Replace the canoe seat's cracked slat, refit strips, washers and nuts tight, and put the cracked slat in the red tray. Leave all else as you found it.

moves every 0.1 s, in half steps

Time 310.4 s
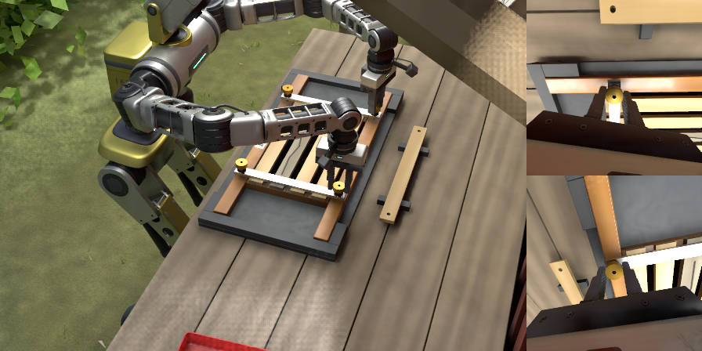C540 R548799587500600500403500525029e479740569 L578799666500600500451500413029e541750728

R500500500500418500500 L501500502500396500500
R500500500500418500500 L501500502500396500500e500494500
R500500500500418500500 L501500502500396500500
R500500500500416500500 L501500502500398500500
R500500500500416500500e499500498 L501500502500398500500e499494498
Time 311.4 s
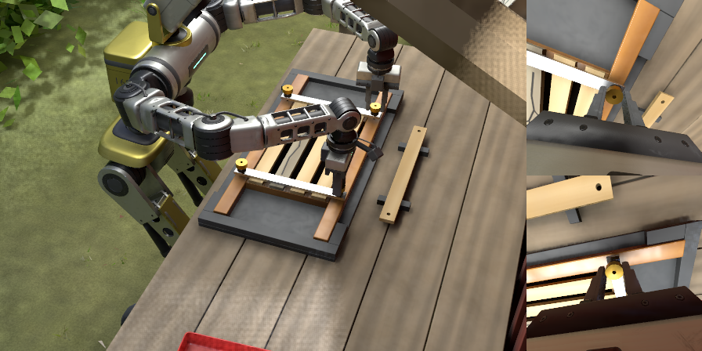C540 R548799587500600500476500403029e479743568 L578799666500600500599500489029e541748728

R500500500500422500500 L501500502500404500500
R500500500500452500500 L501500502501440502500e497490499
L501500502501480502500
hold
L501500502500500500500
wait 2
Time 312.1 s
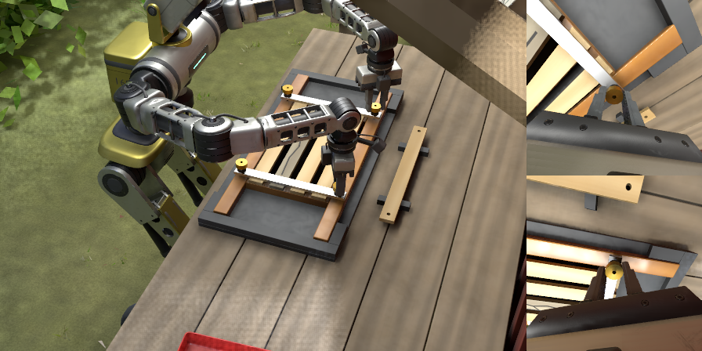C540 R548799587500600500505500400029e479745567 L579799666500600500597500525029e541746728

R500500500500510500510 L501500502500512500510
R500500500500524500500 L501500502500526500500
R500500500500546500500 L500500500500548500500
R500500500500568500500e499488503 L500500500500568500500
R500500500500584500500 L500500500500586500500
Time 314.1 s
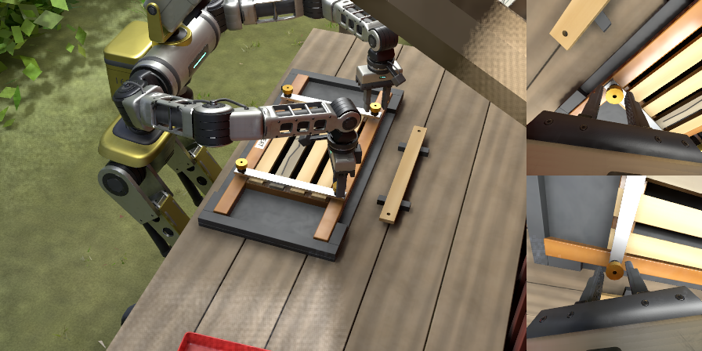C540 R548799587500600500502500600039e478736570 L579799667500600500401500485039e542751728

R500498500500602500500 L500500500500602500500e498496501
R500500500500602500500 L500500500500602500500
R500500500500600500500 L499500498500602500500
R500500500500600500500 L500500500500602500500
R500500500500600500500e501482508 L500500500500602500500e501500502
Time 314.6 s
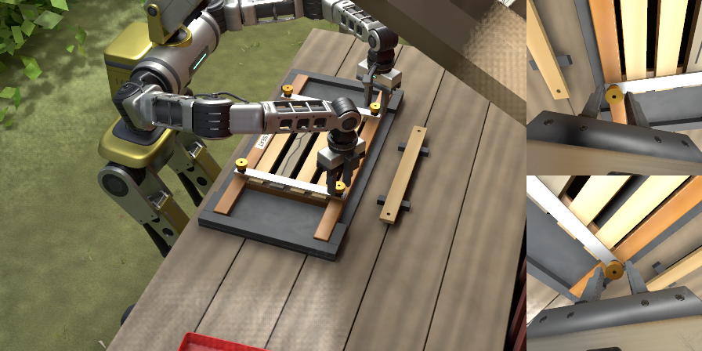C540 R548799587500600500583500556039e478734572 L579799666500600500432500574039e542752728

R500500500500600500500 L500500500500602500500
R500500500500602500500 L500500500500602500500
R500502500500602500500e500502500 L500500500498602501500
R500498500500600500500 L500500500498602501500e499496503
R500500500500600500500 L500500500500602500500
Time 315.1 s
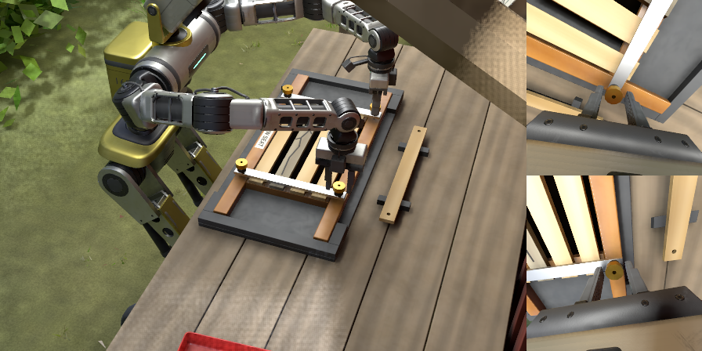C540 R548799587500600500593500464039e478731573 L579799666499600500523500597039e542752728

R500498500500600500500 L500500500500602500500
R500500500500594500500 L500500500500594500500
R500500500500558500500 L500500500500558500500
R500500500500520500500 L500500500500520500500
hold
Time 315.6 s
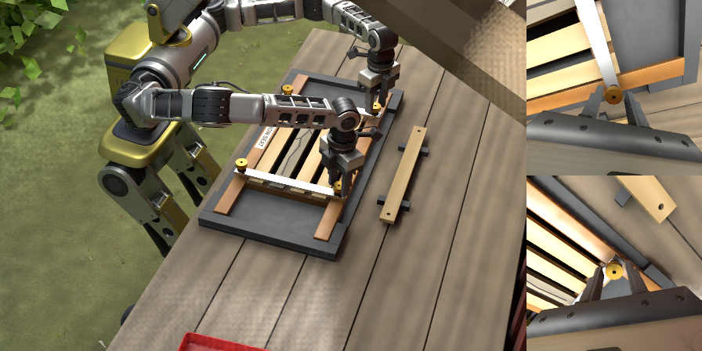C540 R548799587500600500552500415039e478729575 L579799667500600500577500563039e542752728

hold
R500500500500488500461 L500500500500488500461
R500500500500474500500 L499500498500474500500
R500500500500454500500 L502500499499454498500e499492503
R500500500500434500500 L500500500499432498500
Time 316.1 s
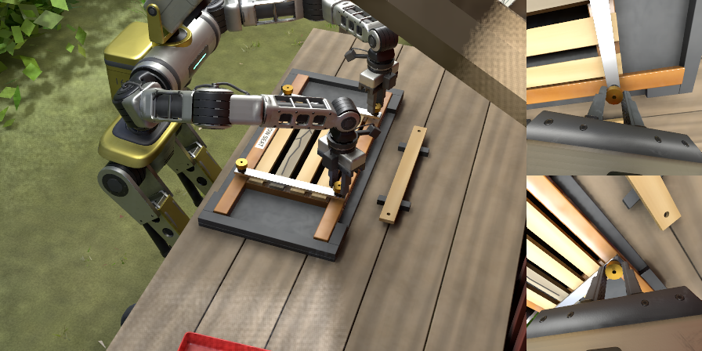C540 R548799587500600500568500427028e478730574 L578799666500600500563500578027e542752728

R500500500500416500500 L500500500500414500500
R500500500500404500500 L500500500500404500500
R500500500500400500500 L502500499500398500500
R500500500500400500500e500506496 L500500500500398500500e502494499
R500500500500400500500 L500500500500398500500
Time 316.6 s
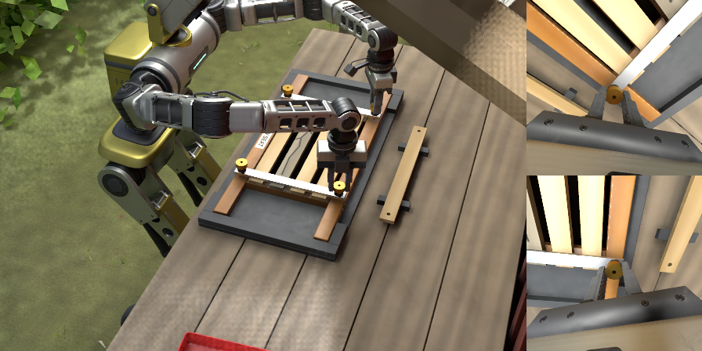C540 R548799587500600500600500507028e478733572 L578799666500600500478500598027e542752728

R498500501500400500500 L500500500500396500500
R498500501500400500500 L500500500500396500500e501498497
R498500501500400500500 L501500502501398502500
R498500501500398500500 L501500502501398502500
R500500500500398500500 L501500502500398500500e501494497
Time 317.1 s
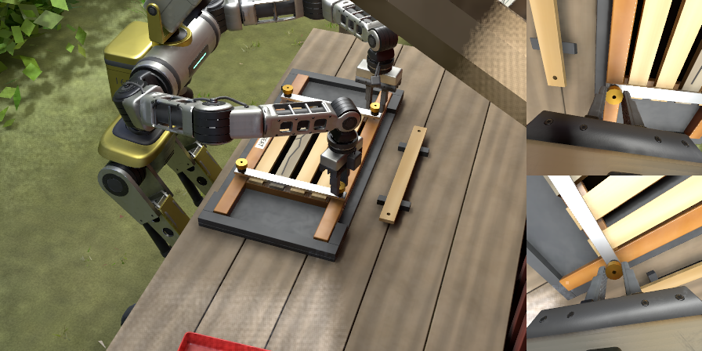C540 R548799587500600500552500586027e478736570 L579799666500600500407500537027e542751728

R499500498500400500500 L501500502501398502500
R499500498500400500500 L500500500501398502500
R499500498500400500500 L500500500501396502500e499494498
R499500498500400500500 L501500502501396502500
R499500498500400500500 L501500502501398502500
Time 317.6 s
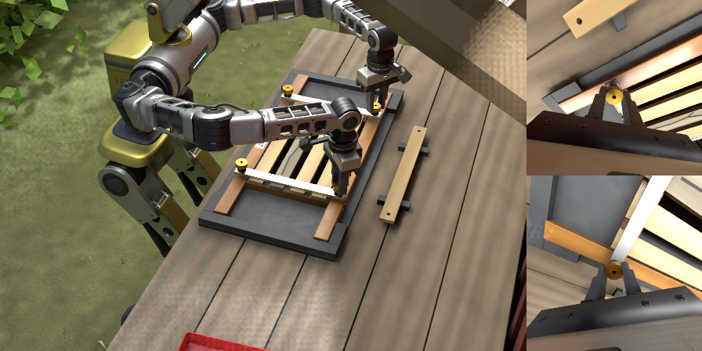C540 R548799587500600500460500592027e479739569 L579799666500600500418500443027e541750728

R499500498500400500500 L498500501501398502500
R499500498500400500500e499502498 L498500501501398502500e499494496
R499500498500400500500 L498500501501398502500
R499500498500400500500 L498500501501398502500
R499500498500400500500 L498500501501398502500e498494501
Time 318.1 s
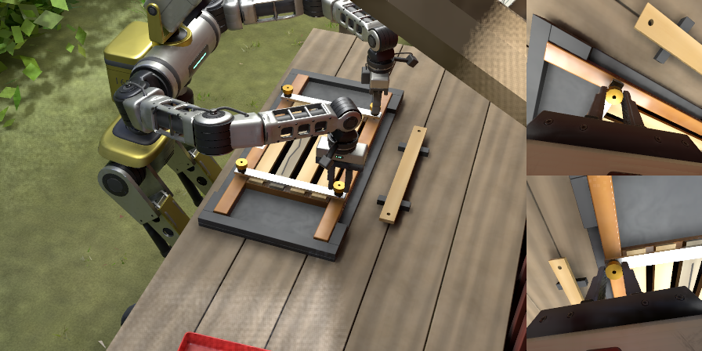C540 R548799587500600500402500520027e479741568 L579799666500600500501500400027e541749728

R499500498500398500500 L500500500500396500500
R499500498500398500500 L500500500500396500500
R499500498500400500500 L500500500500398500500
R499500498500400500500 L500500500500398500500e498492501
R499500498500400500500 L500500500500398500500
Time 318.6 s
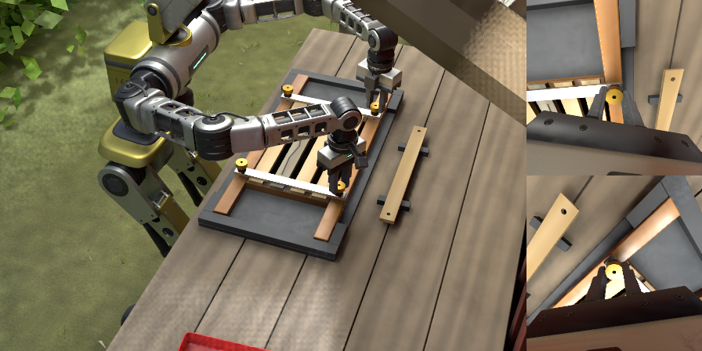C540 R548799587500600500428500431027e479744568 L579799666500600500583500445027e541748728

R499500498500400500500e497498499 L500500500500398500500
R499500498500400500500 L500500500500398500500
R500500500500406500500 L500500500500404500500
R499500498500442500500 L500500500500440500500
R499500498500480500500
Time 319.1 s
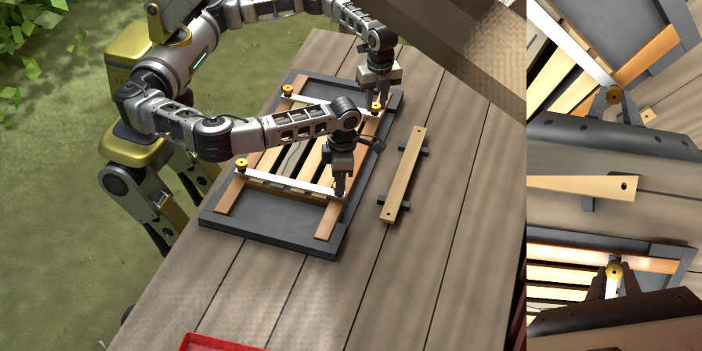C540 R548799587500600500501500400027e479745567 L579798666500600500597500525027e541747728

hold
L500500500500500500500
R499500498500502500512 L500500500500502500512
R499500498500512500500 L500500500500510500500
R501500502500526500500 L500500500500524500500e498492501
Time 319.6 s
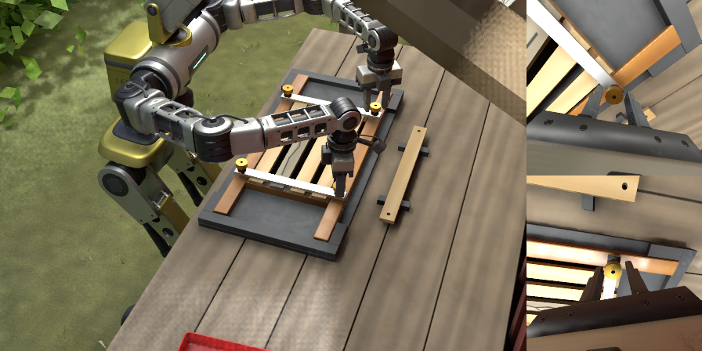C540 R548799586500600500499500400039e479745567 L579798666500600500597500523039e541747728

R501500502500546500500 L500500500500546500500
R501500502500566500500 L499500498498568501500
R500500500500584500500 L499502498500586500500
R500500500500596500500 L500500500500598500500
R500500500500600500500 L500500500500602500500e500502500
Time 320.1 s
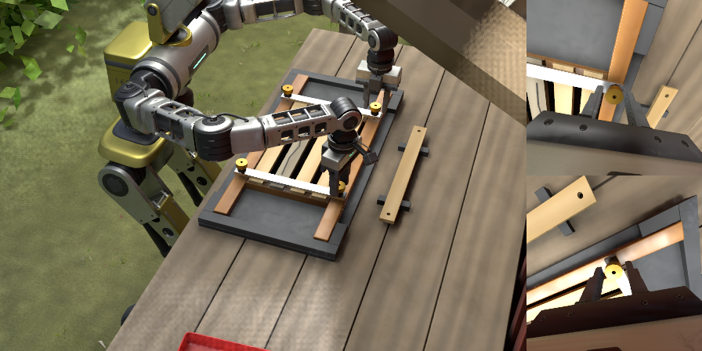C540 R548799587500600500437500422039e479744568 L578799666500600500590500457039e541748728

R500500500500600500500e499488503 L502500499500602500500
R500500500500600500500 L500500500500602500500
R500500500499600498500 L500500500500602500500
R500500500499600498500 L500500500500602500500
R500500500500602500500 L500500500500602500500e500500500
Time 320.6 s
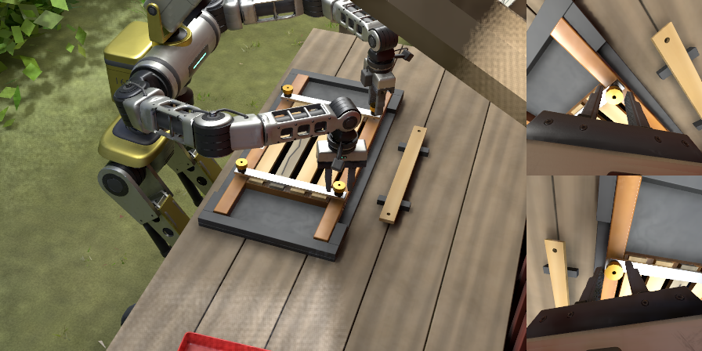C540 R548799587500600500400500506039e478742568 L579799666500600500515500401039e541749728

R500500500500602500500 L500500500500602500500
R500500500500600500500e500488504 L500500500500602500500
R500500500500600500500 L500500500500602500500
R500498500500600500500 L500500500500602500500
R500500500500600500500 L500500500500602500500e500500500
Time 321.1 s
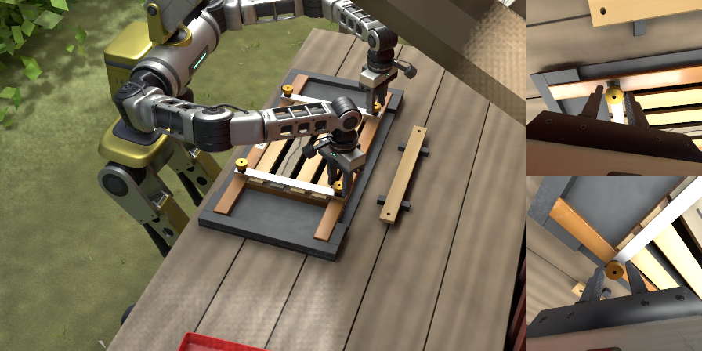C540 R548798587500600500448500585039e479739569 L579799666500600500426500432039e541750728

R500500500500600500500 L500500500500602500500
R500500500500600500500 L500500500500602500500
R500500500499600498500 L500500500500602500500e500500500
R500500500499600498500 L500500500500602500500
R498500501500600500500e500484506 L500500500500602500500
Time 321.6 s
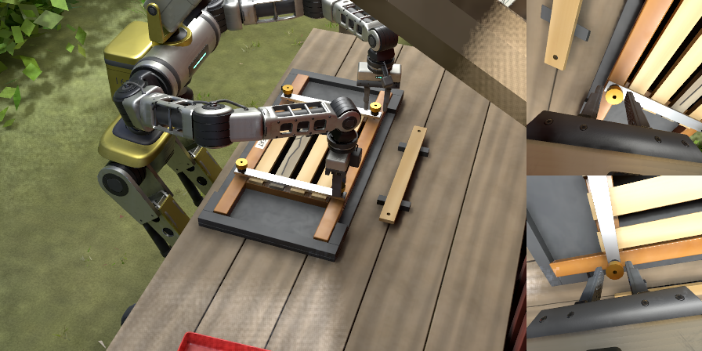C540 R548798587500600500540500592039e478737569 L579798666500600500403500523039e542751728

R501500502501602502500 L500502500500602500500
R501500502500602500500 L500500500500604500500
R500500500500600500500 L500498500500604500500e498496501
R499500498500600500500 L500500500500602500500
R500500500500600500500e501484508 L500500500500602500500
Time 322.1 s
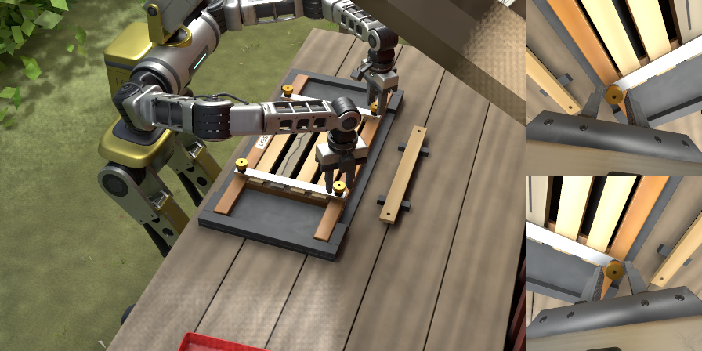C540 R548799587500600500598500519039e478734571 L579799666500600500465500594039e542751728

R500500500500600500500 L500500500500602500500
R500500500500600500500 L500500500500602500500
R500500500500600500500 L500500500500602500500
R500500500500600500500 L500500500500602500500
R500500500500594500500 L500500500498596501500e499496503
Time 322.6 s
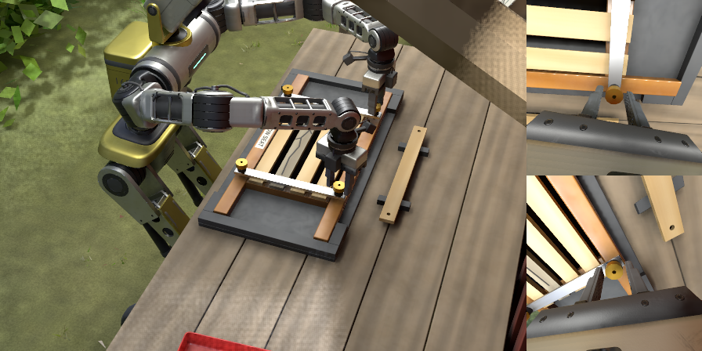C540 R548799587500600500572500431039e478730573 L579799666500600501558500582039e542752727

R500500500500558500500 L500500500498558501500
R500498500500520500500 L500500500500520500500
L500500500
R500500500
R500500500500498500461 L500500500500496500461
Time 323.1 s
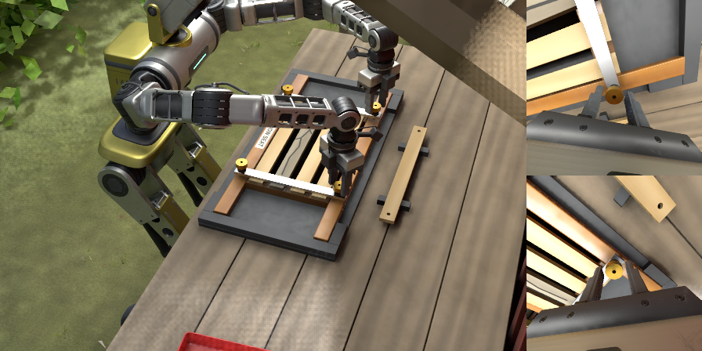C540 R548798587500600500552500414039e478729574 L579799666500600500577500563039e542752728

R500500500500488500500 L500500500500488500500
R501500502500476500500 L500500500500476500500
R501500502500454500500 L500500500500454500500
R501500502500432500500e501504497 L500500500500432500500
R501500502500416500500 L500500500500414500500
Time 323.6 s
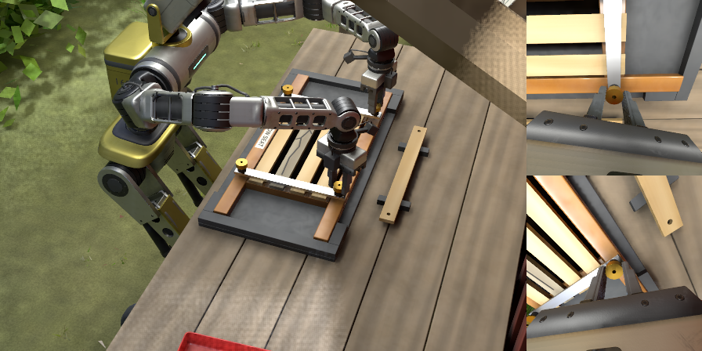C540 R548798587500600500578500437029e478730574 L579799666500600500551500586029e542752728

R501500502500404500500 L500500500500402500500
R501500502500400500500 L500500500500398500500e500494500
R501500502500400500500 L500500500502398499500
R501500502500398500500 L500500500502398499500
R501500502500398500500 L500500500502398499500
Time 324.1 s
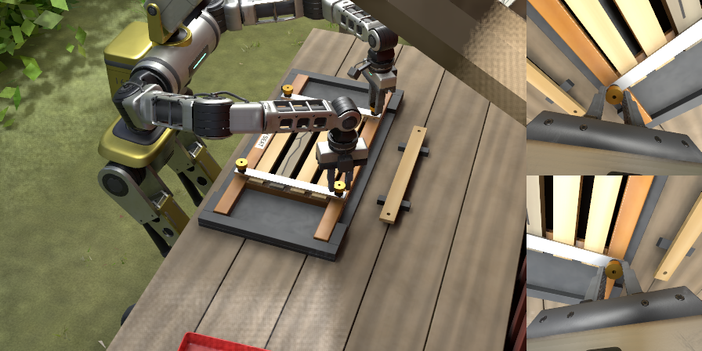C540 R548798587500600500597500525029e478734571 L579799666500600500459500591029e542751728

R501500502500400500500 L500500500500398500500e501496497
R499500503500400500500 L500500500500398500500
R499500503500398500500 L500500500500398500500
R498500501501398502500 L500500500501396502500e499496498
R498500501501400502500 L500500500501396502500
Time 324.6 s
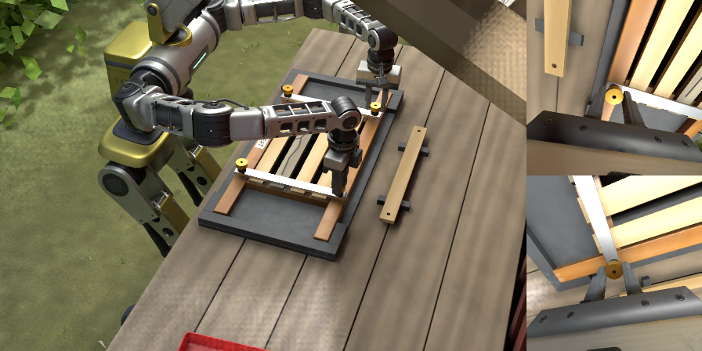C540 R548798587500600500534500594029e478737570 L579799666500600500402500517029e542751728

R498500501500400500500 L500500500500398500500
R498500501500398500500e500504500 L500500500500398500500e502494499
R498500501500400500500 L500500500501398502500
R498500501500400500500 L500500500500398500500
R498500501501398502500 L500500500500398500500
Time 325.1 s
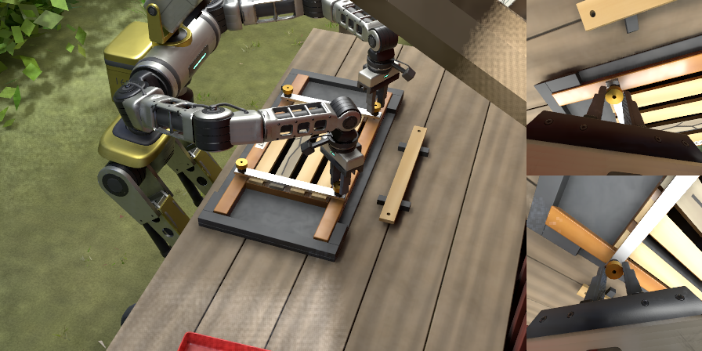C540 R548798587500600500443500582029e478740569 L579798666500600500430500428029e541750728

R500500500500398500500 L500500500500396500500e498490501
R499500498500400500500 L500500500500396500500
R499500498500400500500 L500500500500398500500
R499500498500400500500 L500500500500398500500
R499500498498400501500e500502500 L500500500500398500500
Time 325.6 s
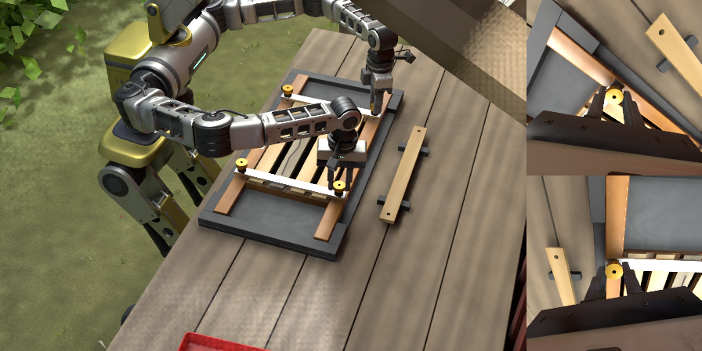C540 R548798587500600500400500500029e479743568 L579798666500600500521500402029e541749728

R500500500500400500500 L500500500500398500500
R500500500500398500500 L500500500500398500500e498488501
R500500500500398500500 L500500500500396500500
R500500500500400500500 L500500500500396500500
R502500499500400500500 L500500500500398500500
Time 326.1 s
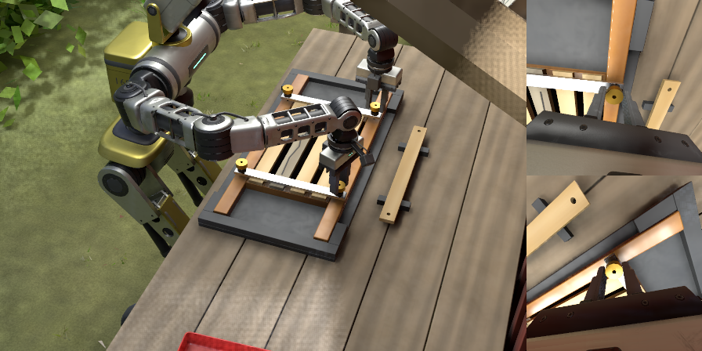C540 R548798587500600500442500418029e479744568 L579798666500600500593500463029e541747728

R502500499500398500500 L500500500500398500500
R502500499500406500500 L500500500500404500500e499492498
R502500499500442500500 L500500500500442500500
L500500500500480500500
hold
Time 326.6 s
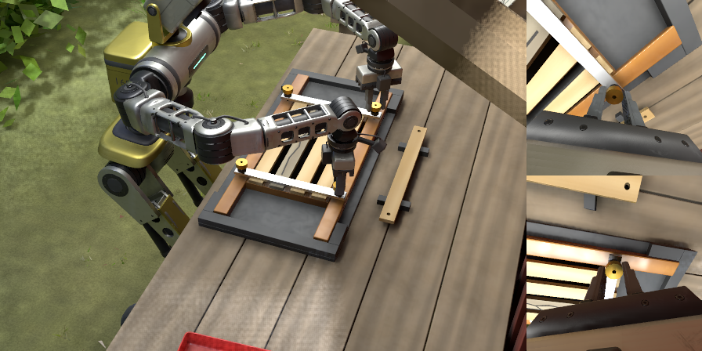C540 R548798587500600500503500400029e479746567 L579798666500600500596500527029e541747728

R502502499499500498500
hold
hold
R502500499500512500510 L500500500500512500510
R502500499500526500500e501492502 L500500500500526500500
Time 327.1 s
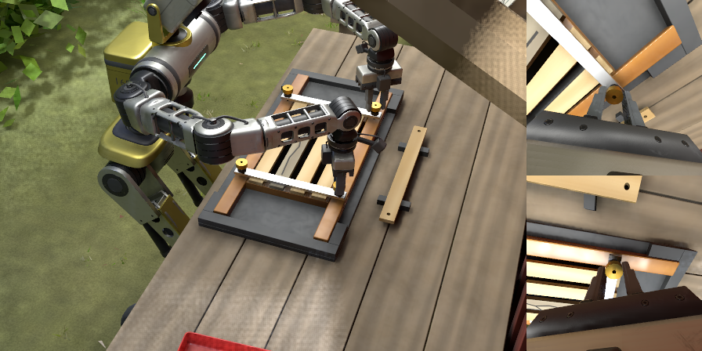C540 R548798587500600500501500400037e479746567 L579798666500600500597500523039e541747728

R501502502500548500500 L500500500500546500500
R501500502500568500500 L500500500500568500500
R500500500500584500500 L500500500500586500500
R500500500500596500500 L500500500500596500500
R500500500500600500500 L500500500500602500500e500502500
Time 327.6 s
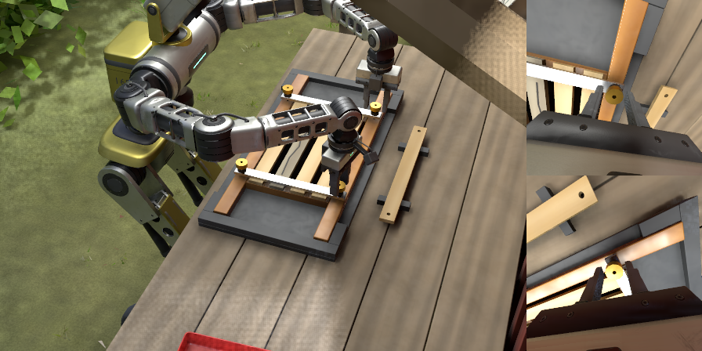C540 R548798587500600500438500422039e479744568 L579798666500600500590500457039e541748728

R500500500500600500500e499488503 L500500500500602500500
R500500500500600500500 L500500500500602500500
R500500500500600500500 L500500500500602500500
R500500500500602500500 L500500500500602500500e501502497
R500500500500602500500 L500500500500602500500
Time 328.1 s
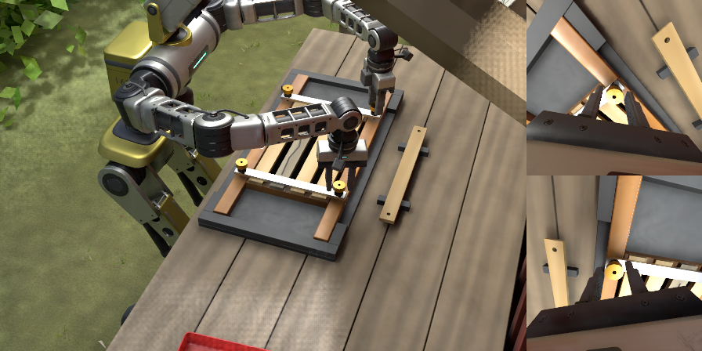C540 R548798587500600500400500506039e479742568 L579798666500600500515500401039e541749728

R500500500500600500500 L500498500500602500500
R500500500500600500500e500486504 L500500500500602500500e502500499
R500500500500600500500 L500500500500604500500
R500498500500600500500 L500500500500604500500
R500500500498600501500 L500502500500602500500
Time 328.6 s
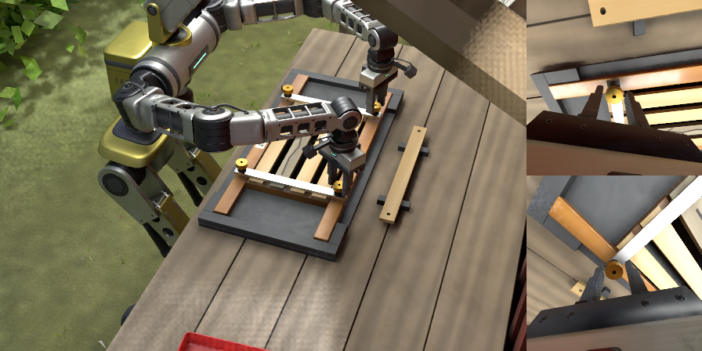C540 R548798587500600500448500585039e479739569 L579798666500600500426500432039e541750728

R500500500498602501500 L500500500500602500500e500500500
R500500500500602500500 L500500500500602500500
R500500500500600500500 L500500500500602500500
R500500500500600500500 L500502500500602500500
R500500500500600500500e498484505 L500500500500602500500e497498499
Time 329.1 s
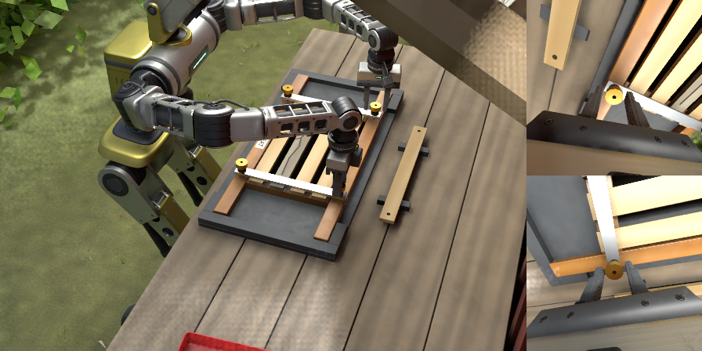C540 R548798587500600500540500592039e479737570 L579799666500600500403500523039e542751728

R500500500500600500500 L500498500500602500500
R500498500500600500500 L500498500500602500500
R500500500500600500500 L500500500500602500500
R500500500500602500500 L500500500500604500500e499500503
R500500500500602500500 L500500500500604500500
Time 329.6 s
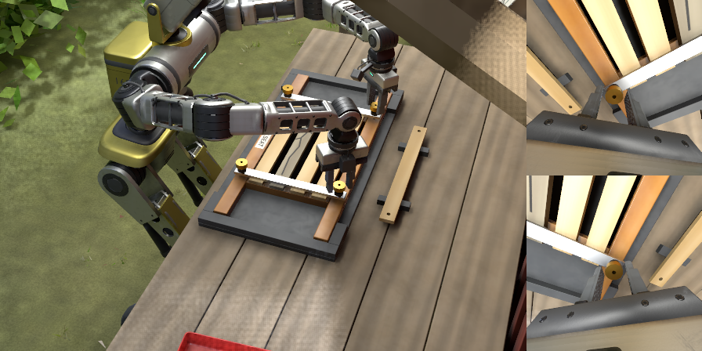C540 R548798587500600500598500519039e478734571 L579798666500600500465499594039e542751727

R498500501500600500500 L500500500498602501500
R500500500500600500500 L500502500498602501500e501502502
R501500502500600500500 L500500500500602500500
R500500500500600500500 L500500500499602498500
R500500500500594500500e501484515 L500502500500596500500e499500503
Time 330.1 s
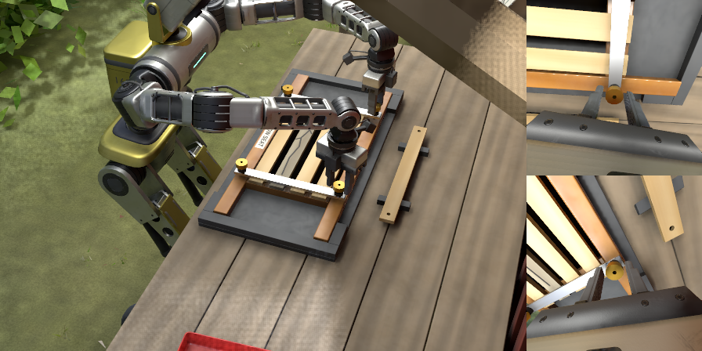C540 R548798587500600500572500431039e478730573 L578798666500600500558500581039e542752728

R500500500500558500500 L500500500500558500500
R500500500500520500500 L500498500500520500500
hold
hold
R500500500500488500461 L500500500500488500461
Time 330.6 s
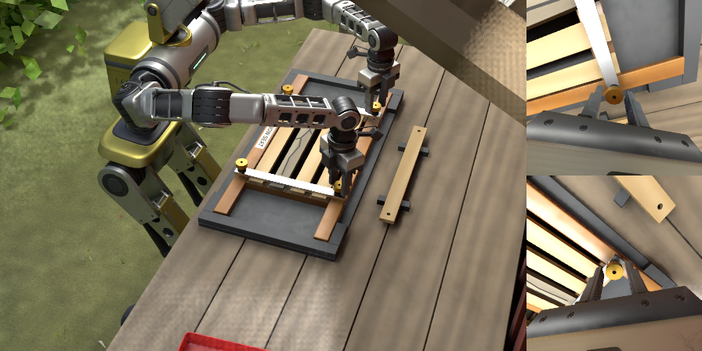C540 R548798587500600500552500414039e478729575 L578798666500600500577500563039e542752728

R499500498500474500500 L502500499500474500500
R500500500500454500500 L502500499500452500500
R500500500500432500500 L502500499500432500500
R500500500500414500500 L502500499500414500500e499498503
R499500498500406500500 L502500499500402500500
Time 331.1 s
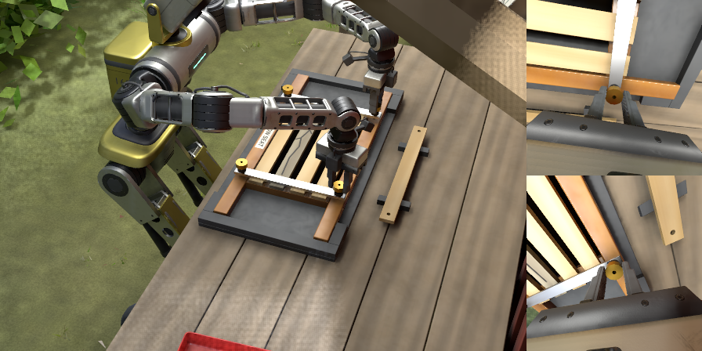C540 R548798587500600500587500452029e478731573 L578798666499600500536500593028e542752728

R499500498500402500500 L502500499499396498500
R499500498498400501500 L500500500502396499500e498494501
R500500500500398500500 L500500500500398500500
R500500500500398500500 L500500500500398500500
R500500500500400500500 L500500500500398500500
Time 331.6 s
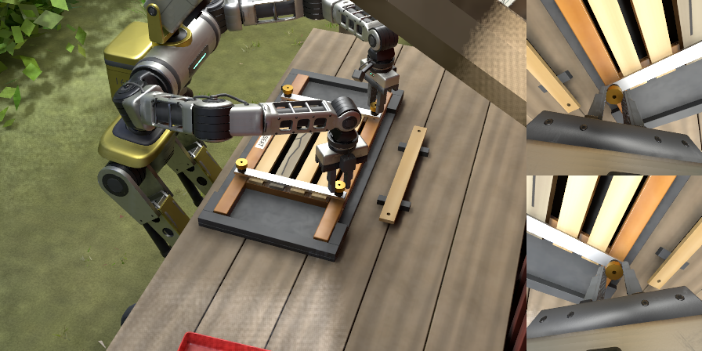C540 R548798587500600500590500543029e478735571 L579798666500600500443500582027e542751728

R499500498500400500500 L500500500500398500500e500492500
R499500498500400500500 L500500500500398500500
R499500498500400500500 L500500500500396500500
R500500500500398500500e500504500 L500500500501396502500
R500500500500398500500 L500500500501398502500e499496498
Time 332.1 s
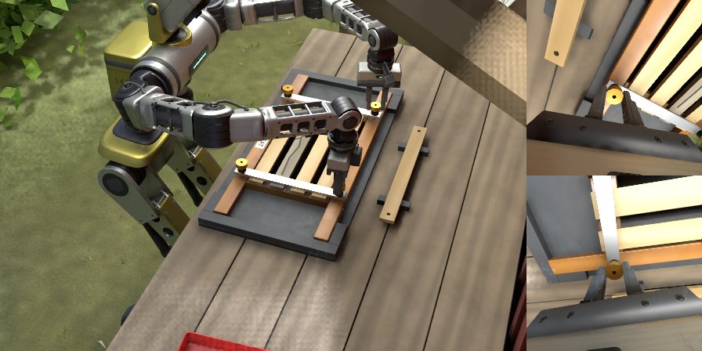C540 R548798587500600500516500599029e478738570 L579798666500600500400500498027e542751728

R500500500500400500500 L500500500500398500500
R500500500500400500500 L500500500500398500500
R500500500500400500500 L500500500501398502500e499496498
R500500500500400500500 L500500500501398502500
R500500500500398500500 L500500500500396500500
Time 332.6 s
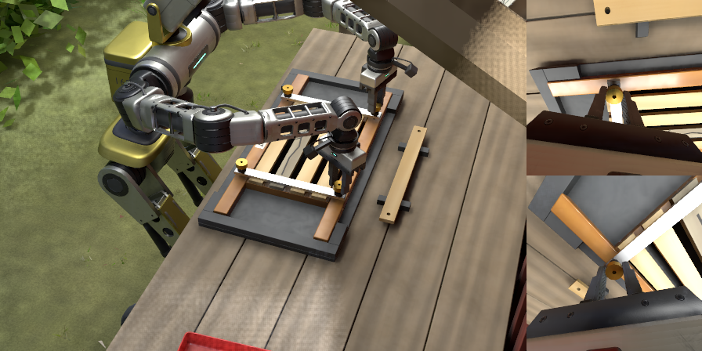C540 R548798587500600500429500570029e479740569 L579798666500600500445500416027e541750728

R500500500500398500500 L500500500500396500500e499492498
R500500500500400500500 L500500500501398502500
R500500500500400500500 L500500500500398500500
R500500500500398500500e499502498 L500500500500398500500
R500500500500398500500 L500500500500398500500
